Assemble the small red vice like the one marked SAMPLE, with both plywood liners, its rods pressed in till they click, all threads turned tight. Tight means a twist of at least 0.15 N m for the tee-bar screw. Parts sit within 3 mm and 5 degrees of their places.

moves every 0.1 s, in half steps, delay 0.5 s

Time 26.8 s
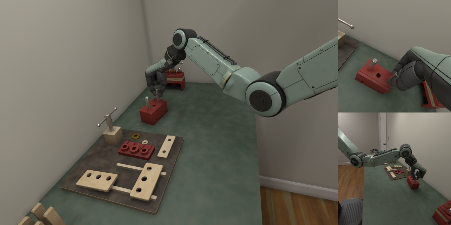C533 R477593437495600501415495552000t519544648i521571650m508554576r487551567e559562360

R501488499t500500499i500501500
R501472499t500499500i500501500
R503454500t500495500i499505500m500500501r500500501
R499446501t500493501i499506500m500501504r500498506
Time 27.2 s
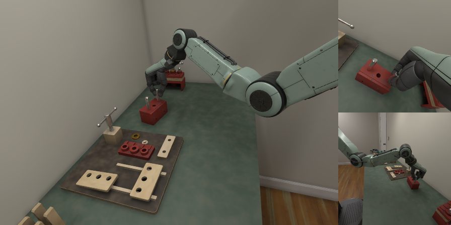C533 R477593437495600501415495552001t519542648i521571650m508554576r487551567e559562359

R485462508500500494500m500500506r500497507
R469482515498500490500i500501500m500499509r500497508
R471502514r500500507
R482516508498500496500i500499500m500501504
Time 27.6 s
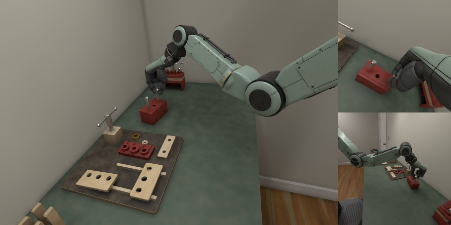C533 R477589436495600501415495552003t519541648i521573650m508554576r487551567e559562360

R494522503m500500503r500501503
R500520500
R501530499m500500502
R500538500m500500502
